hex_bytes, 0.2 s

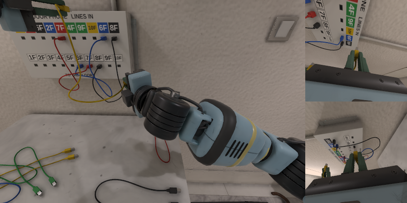R -78 155 372, -50 5 86, 10 100 0, 12. L -244 -39 412, 50 5 86, 3 -100 4, 12. Base. Head 2 31. Camera 1207, 0 51 86, 100 0 0

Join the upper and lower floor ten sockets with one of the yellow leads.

7CC7949A984983A8CFFF08957B89947967CF7D7FFA800800800800800
